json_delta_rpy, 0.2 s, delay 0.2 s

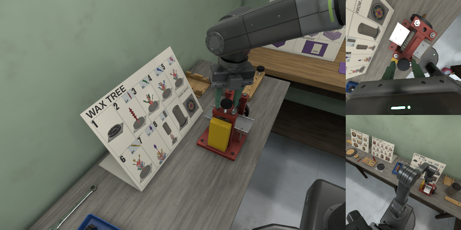R 470 -131 204, 0 0 -100, -79 -61 0, 44. Camera 326 355 626, 42 -59 -69, -84 -54 -5

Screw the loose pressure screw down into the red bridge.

{"arm": {"rotation": {"roll": 0.0, "pitch": 0.1, "yaw": 0.2}, "grip": 0.21}}
